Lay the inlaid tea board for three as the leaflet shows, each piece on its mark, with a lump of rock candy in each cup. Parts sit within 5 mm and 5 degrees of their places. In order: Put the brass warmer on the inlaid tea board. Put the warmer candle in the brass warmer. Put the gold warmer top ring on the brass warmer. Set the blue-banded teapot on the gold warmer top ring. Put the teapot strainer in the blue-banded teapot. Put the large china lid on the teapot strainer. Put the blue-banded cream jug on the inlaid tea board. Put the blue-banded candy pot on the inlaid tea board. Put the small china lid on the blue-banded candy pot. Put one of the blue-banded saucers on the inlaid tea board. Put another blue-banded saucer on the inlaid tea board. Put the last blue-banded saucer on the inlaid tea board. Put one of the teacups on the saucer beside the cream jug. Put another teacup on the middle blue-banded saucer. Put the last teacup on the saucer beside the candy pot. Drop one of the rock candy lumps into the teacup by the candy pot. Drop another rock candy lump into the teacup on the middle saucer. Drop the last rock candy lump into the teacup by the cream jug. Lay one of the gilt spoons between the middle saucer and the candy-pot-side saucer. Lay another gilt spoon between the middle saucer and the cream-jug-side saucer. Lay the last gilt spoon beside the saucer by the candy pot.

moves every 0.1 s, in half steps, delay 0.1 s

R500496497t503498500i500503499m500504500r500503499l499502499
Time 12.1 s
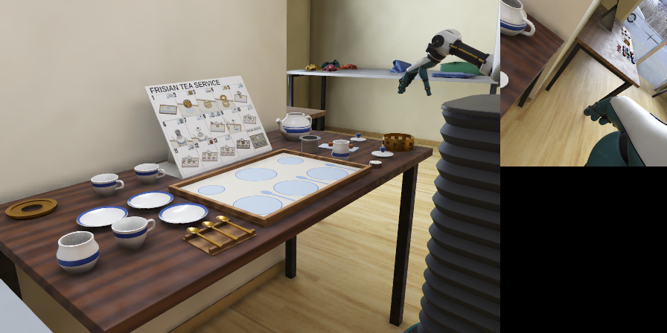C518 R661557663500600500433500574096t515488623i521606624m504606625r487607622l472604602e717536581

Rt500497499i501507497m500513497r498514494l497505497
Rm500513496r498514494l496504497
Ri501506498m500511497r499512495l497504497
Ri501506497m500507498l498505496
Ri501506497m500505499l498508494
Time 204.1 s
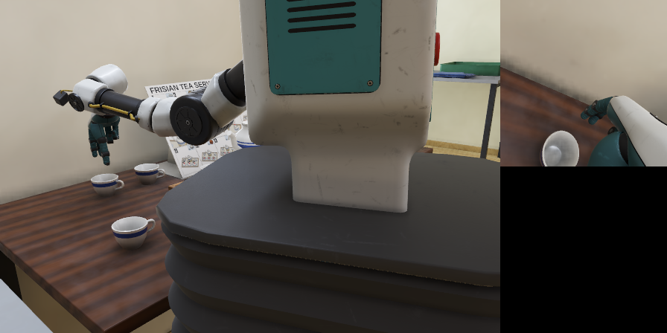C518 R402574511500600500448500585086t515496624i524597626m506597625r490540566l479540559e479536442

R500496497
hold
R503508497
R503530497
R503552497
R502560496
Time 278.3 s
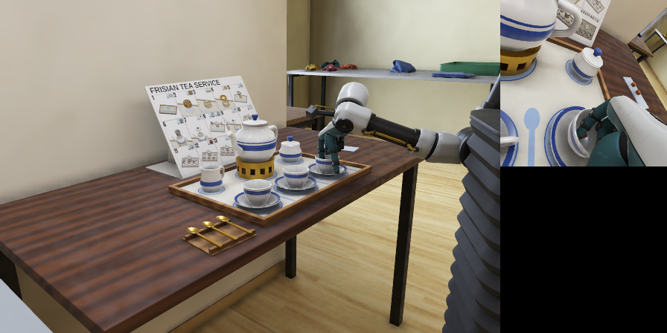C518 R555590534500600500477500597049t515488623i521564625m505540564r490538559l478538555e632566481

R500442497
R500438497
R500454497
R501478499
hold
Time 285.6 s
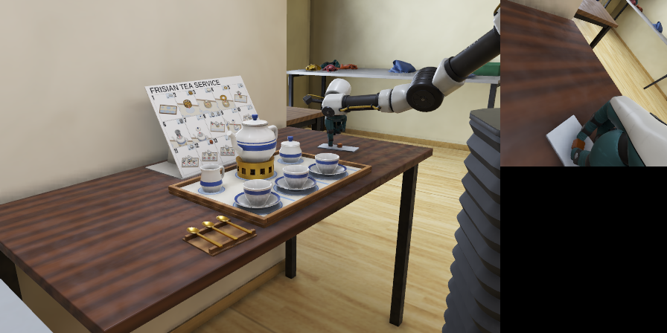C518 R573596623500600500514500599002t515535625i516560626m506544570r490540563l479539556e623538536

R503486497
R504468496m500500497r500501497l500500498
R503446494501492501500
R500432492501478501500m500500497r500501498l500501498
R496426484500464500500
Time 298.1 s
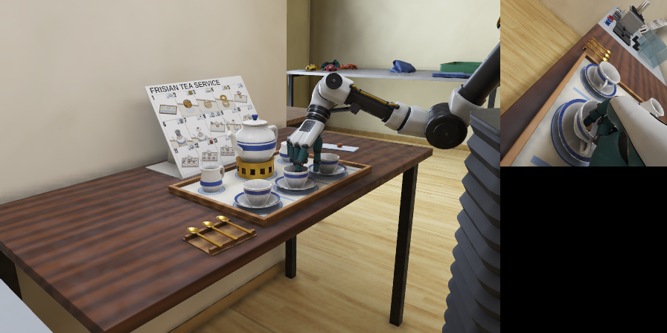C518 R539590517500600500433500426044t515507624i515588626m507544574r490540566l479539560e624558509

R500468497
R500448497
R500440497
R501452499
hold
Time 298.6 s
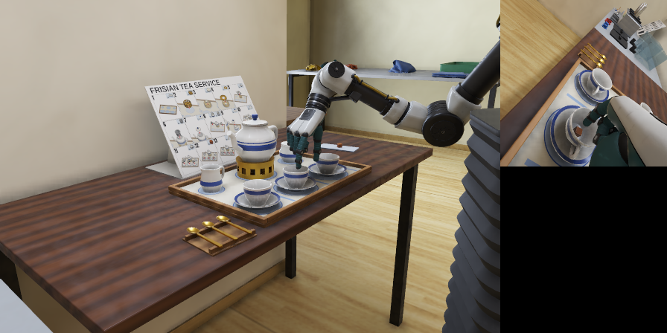C518 R538581517500600500433500426044t515507624i515588626m507544574r490540566l479539560e623557510

R501492499
hold
hold
R498484518500504500500t500509500i500493499
R493472542500510500500t500511500i500491499
R491460569500516500500t500511500i500489500
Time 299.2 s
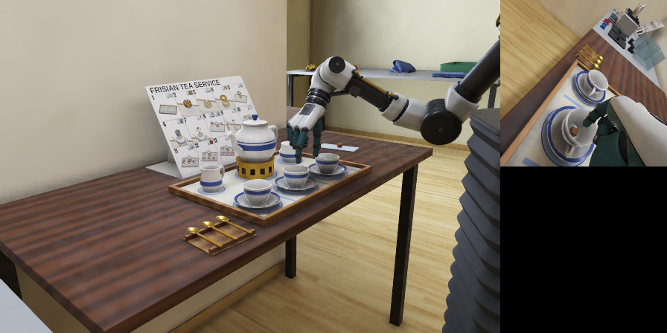C518 R538578519500600500432500427038t515511624i515584625m507544574r490540566l479539560e622556512

R490454582500520500500t500509500i500488500
R488448589500520500500t500509500i500489500
R488450586500520500500i500495500
R491456575501518501500t500503500i500497500
R493464559501514501500i500497500
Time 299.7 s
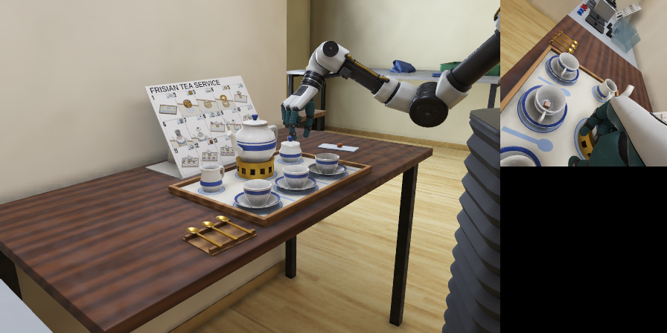C518 R535568540500600499421500438017t515524624i515570625m507544574r490540566l479539560e620547525

R496476534501508501500t501507498i501490498m500500499r500500498l500500498
R498488513500504500500t500504499i500497499m499500500r500500499l500500499
Rt500500501i500502500m500500501r500500501l500499500
Rt499497501m500500501r500500501l500500501
Rt500498501
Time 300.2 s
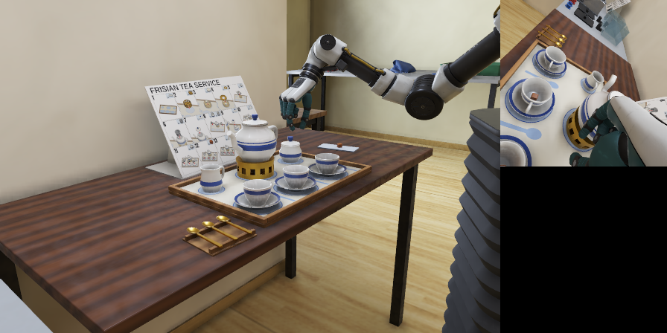C518 R534564546500600500418500443013t515527624i516566625m506544574r490540566l479539559e619543530

B501497496
B504488484
B508476466
B511463450
B514454438
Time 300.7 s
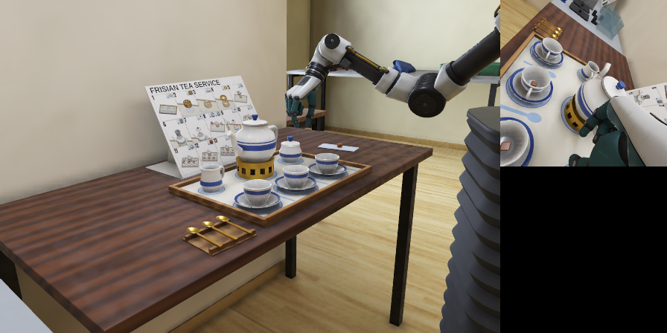C518 R539564555500600500416500446014t515526625i515568625m507544574r490540566l478539559e623543536

B515449431
B515449429
B514453435
B511461446
B508472461
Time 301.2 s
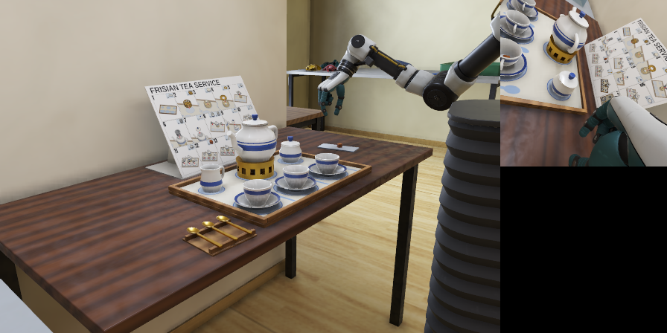C518 R572565608500600499405500469015t515526625i515568625m507544574r490540566l478539559e647543565

B504485479
hold
hold
hold
hold
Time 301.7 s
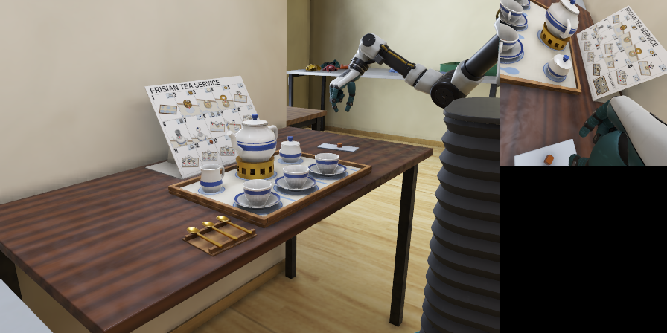C518 R581564616500600500403500474015t515526625i515568625m507544574r490540566l478539559e656543572

hold
hold
hold
hold
hold
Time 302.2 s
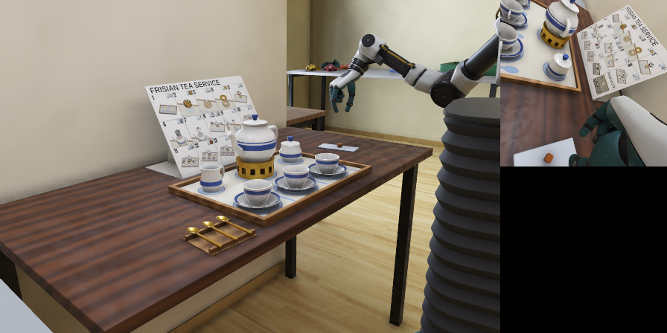C518 R581564617500600500403500474015t515526625i515568625m507544574r490540566l478539559e656543573

hold
R501518499500504500500
R500542500500508500500
R500568500500512500500
R500580500501514501500
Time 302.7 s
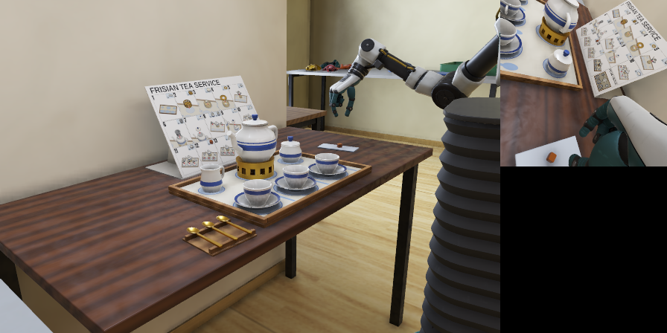C518 R581570617500600500403500477015t515526625i515568625m507544574r490540566l478539559e656544572

R501586499500516500500
R500584500500514500500
R500572500501512499500
R500562497503508500500
R500546497
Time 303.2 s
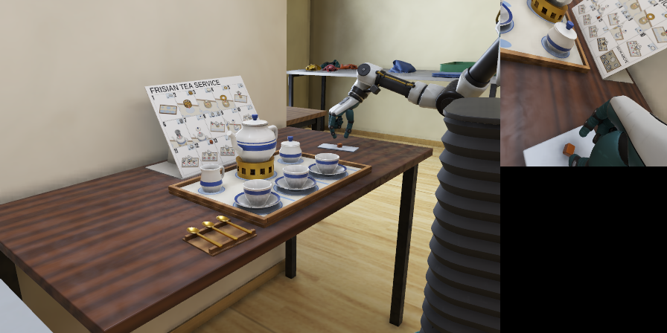C518 R581590618500600499401500488015t515526625i515568625m507544574r490540566l478539559e657550566

R500534497
R501516499
hold
hold
hold
R500496497
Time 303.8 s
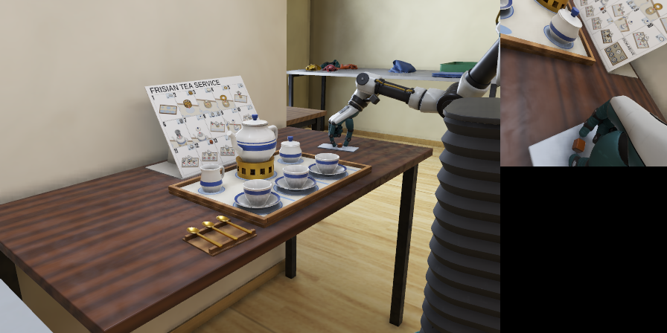C518 R581596618500600500401500489015t515526625i515568625m507544574r490540566l478539559e657551563

hold
Rt500507500i499497501
hold
Rt500507500i500495500
Rt500506500i501493500
Rt500505500i501493500
Rt500502499i500498499
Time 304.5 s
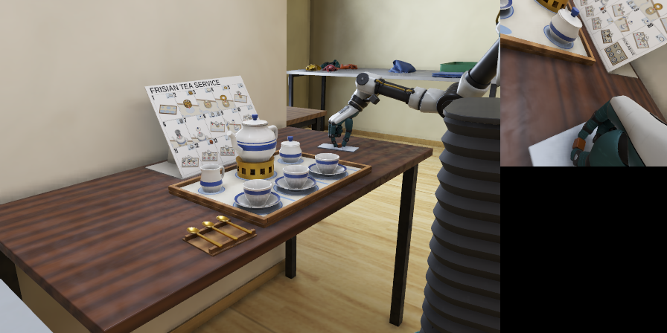C518 R581596618500600500401500489004t515534625i515563626m507544574r490540566l478539559e657551563

Rt501506498i501494498m500500499r500500499l501500499
Rt501510496i501491496m500500497r500500497l501500497
hold
Ri502491497m500500497r500500497l501500497
Rm500500497r500500497l501500498
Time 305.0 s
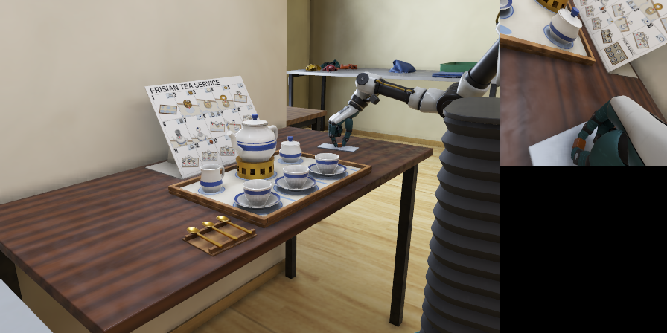C518 R581596618500600500401500489003t515535624i515561625m507544572r490540563l479539557e657551563

Rm500500497l500500498
Ri501491498m500500497r500500497l500500498
R500494497
R500480497m500500497r500501497l500501498
R501462499
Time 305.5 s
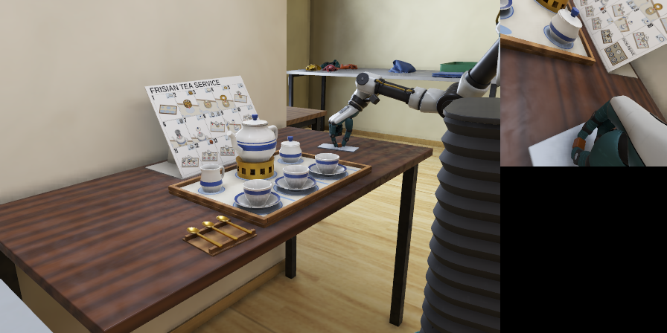C518 R581596618500600500401500489003t515535624i516562626m507544567r490540559l479539554e657551563

R501438499500496500500m500500497r500501498l500501498
R501422499500490500500
R500402497500484500500m500501498r500501499l500501499
R502394496500482500500
R502392496500482500500
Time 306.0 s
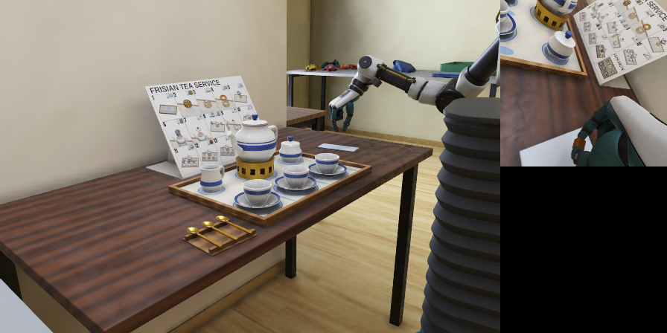C518 R581579618500600500402500482003t515535624i516562626m507545564r490541557l478541551e657548567

R504398493500482500500t501509498i501490497m500500499r499501499
R509412489499484499500
R510432485499488499500
R507458487
R504480493499496501500
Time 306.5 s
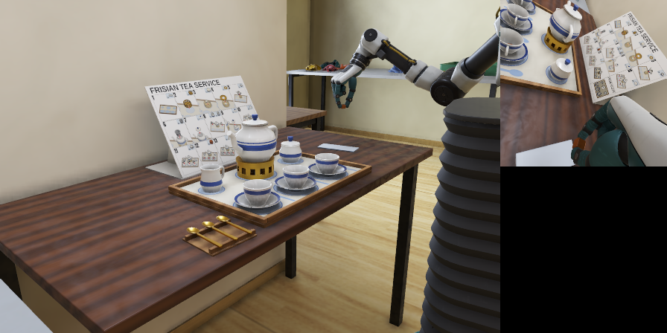C518 R582559616500600500405500470003t515535625i515561626m507545563r490542556l478541551e656541574

hold
hold
R500498497
B500502502
B499510509
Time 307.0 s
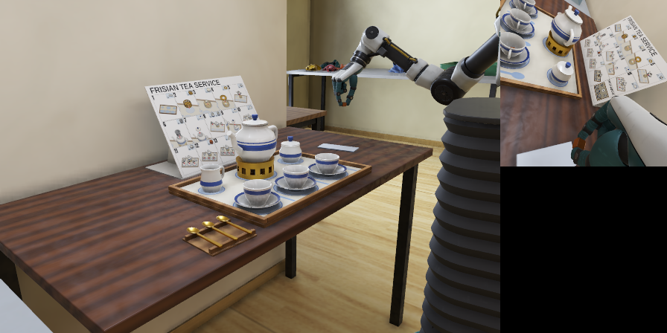C518 R583558616500600500405500469003t515535625i515561626m507545563r490542556l478541551e657541575

B497521520
B496533531
B495543540
R497494491501500499500 B493553548
B491560556
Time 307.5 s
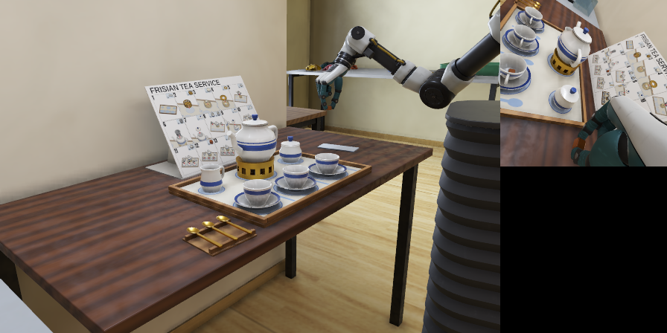C518 R566558599499600500408499461003t515535625i515561626m507545563r490542556l478541551e643541563

R503496497 B490565561
B489568564
B489569564
B489568564
B490565562
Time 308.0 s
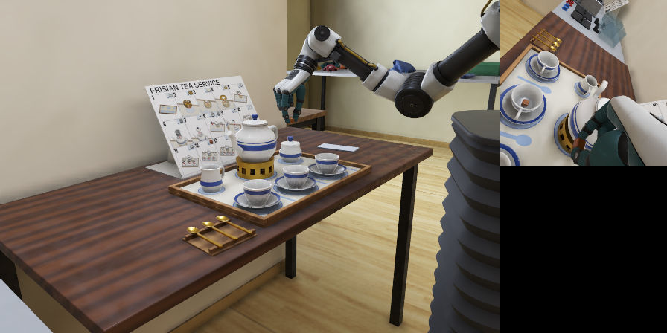C518 R527558540500600500419500441003t515535625i515561626m507545563r490542556l478541551e613541528

B491560557
B492553550
B494544541
B495535533
B497524523
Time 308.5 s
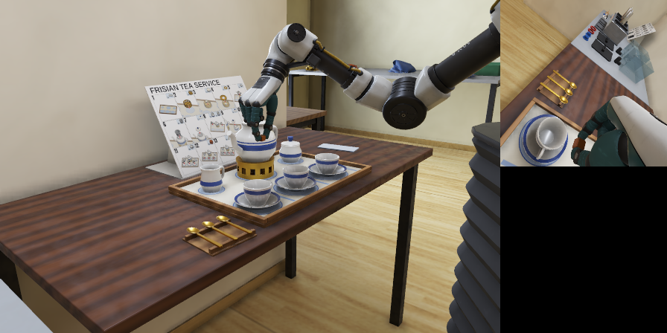C518 R507558490500600500431500427003t515535625i515561626m507545563r490542556l478541551e592541492

B499513512
hold
hold
hold
hold
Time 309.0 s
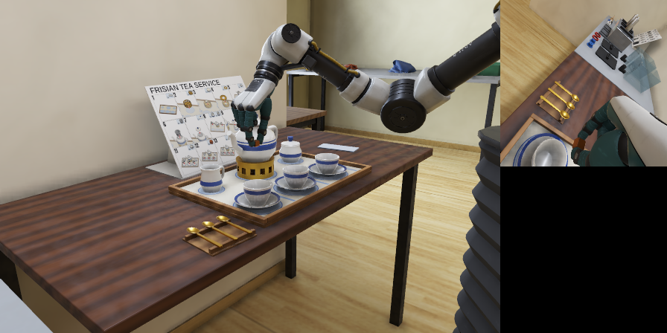C518 R504558482500600500434500425003t515535625i515561626m507545563r490542556l478541551e588541483

hold
hold
hold
hold
R501516501
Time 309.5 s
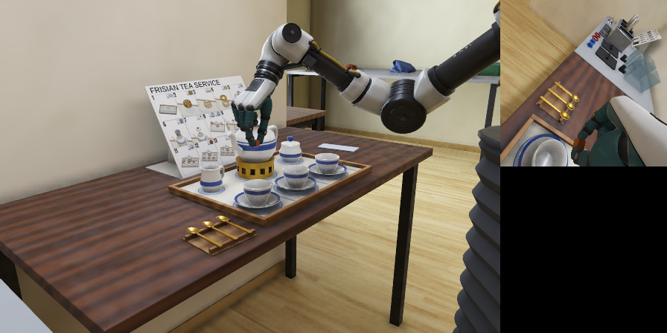C518 R504558481500600500434500425003t515535625i515561626m507545563r490542556l478541551e588541483

R501538501
R501564501
R501576501
R500578500
R500574500
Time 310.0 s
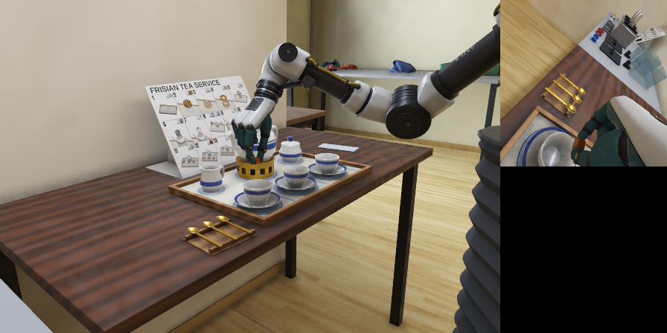C518 R504571482500600500434500425003t515535625i515561626m507545563r490542556l478541551e590544481

R501562501
R503552500
R501538499
R501528499
R501514499
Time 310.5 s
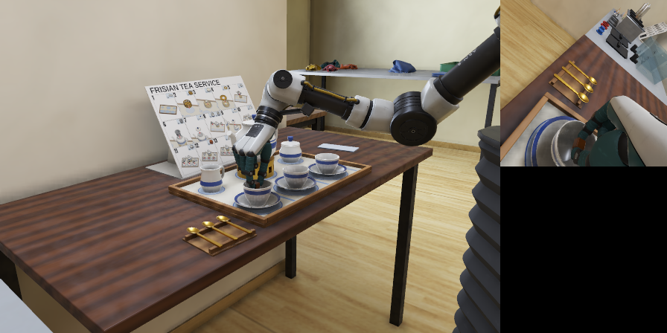C518 R504585482500600500434500425003t515535625i515561626m507545563r490542556l478541551e592547478

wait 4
Rt500507498i501492498r500501500
Rt500502499i500497499
Rt500499500i500501500r500499500
Rt500497500i500503500r500499500
Rt500496500i499505500
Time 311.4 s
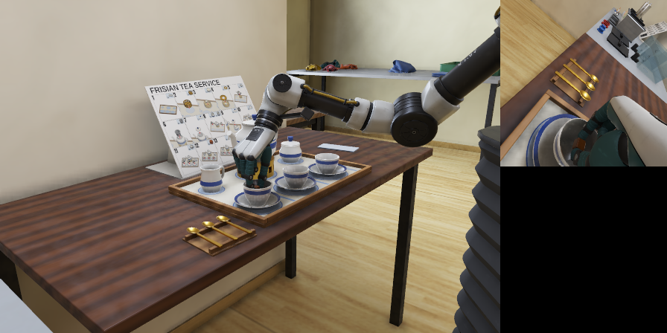C518 R504587483500600500434500425005t515534625i515563626m507545563r490542556l478541551e592548478

hold
Rt500496500i500501500m500500502r500499502l500499502
Rl500499504
hold
Rt500497500m500500502r500500502
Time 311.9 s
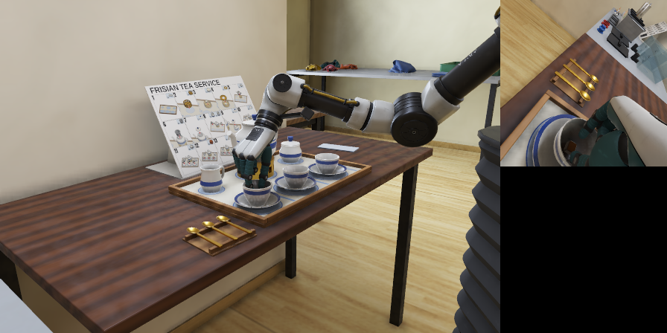C518 R504587482500600500434500425010t515530624i515565626m507545564r490541558l478540554e592547478

R501494499
R501482499t500497500m500500502r500500502
R501466499m500500502
R501456499r500500502l501499501
R503456497t500501500m499500502r500500502l501500501
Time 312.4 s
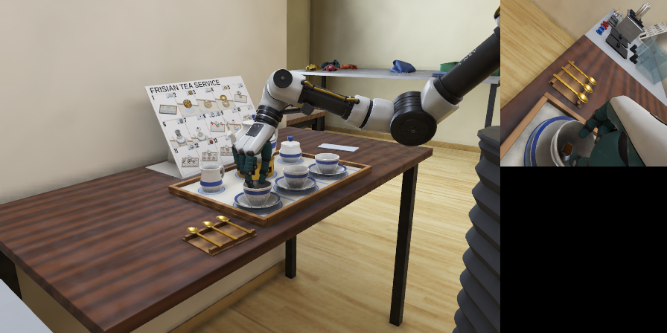C518 R503583483500600500434500425013t515527624i515566626m507545567r490540561l478540555e592547478

R503470497i500499500m499500502r500500503l500500502
Rm500498505l500500502
Rm500499505r500500502
Rm500499504r500500502
Rm500500502r500500502l501500501
